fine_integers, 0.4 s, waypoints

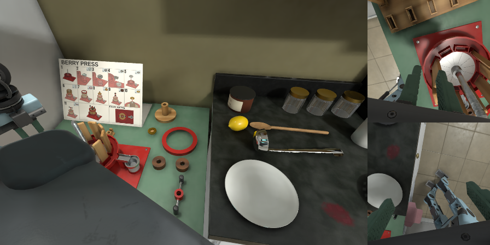R 349 -276 1261, 0 0 -100, -64 -76 -1, 110. L 178 607 1024, 0 1 -100, 100 -4 0, 24. Base. Head 33 43. Camera 123 44 1415, 61 40 -68, 54 -84 0
34873,-27648,126080,-29453,10761,-42,11000,17833,60691,102377,-22620,-21692,-92,2401,0,0,0,5748,7518

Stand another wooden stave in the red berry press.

34908,-27622,126086,-29459,10765,-41,11000,12560,67993,100924,-19233,-24762,-11,2401,-3,2,0,5743,7517
